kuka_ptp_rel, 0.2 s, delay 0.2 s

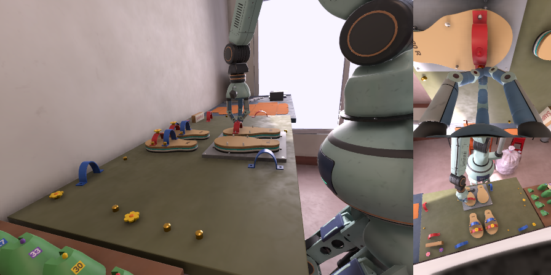R joints 35 25 120 11 28 -14, 319 -242 63, 0 0 -100, 86 -51 0, 0, tips 0 -4 144, 6 6 147, -6 6 147. Torso joints 261. Base. Camera 161 571 254, 33 -90 -29, -94 -32 -8

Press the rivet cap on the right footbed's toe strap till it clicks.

PTP_REL {A1 0.89, A2 0.08, A3 -0.95, A4 -0.87, A5 0.75, A6 -2.54}
GRIP(37.0)
SET_thumb({thumb_x 0.0, thumb_y -15.5, thumb_z 1.5})
SET_index({index_x 16.6, index_y 9.9, index_z 2.8})
SET_middle({middle_x -16.6, middle_y 9.9, middle_z 2.8})
